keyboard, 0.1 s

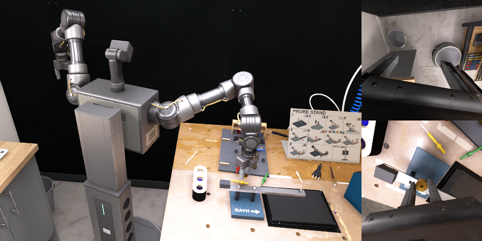R 327 925 1054, 0 100 1, 81 0 59, 28. L -714 739 1724, 0 100 0, 92 0 -39, 110. Base. Camera 1083, 1 51 86, 100 -2 0

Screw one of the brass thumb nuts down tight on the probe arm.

R> a5 s10 q2 x4
